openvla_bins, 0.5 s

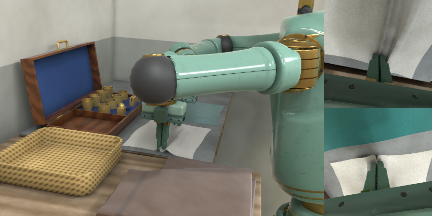R 51 44 1216, -5 96 29, 97 12 -22, 2. L 0 98 1029, -6 95 31, 97 13 -21, 2. Base. Camera 411, 5 -95 -29

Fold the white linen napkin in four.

130 105 121 127 128 127 0 130 105 121 126 128 127 0 128 128 128
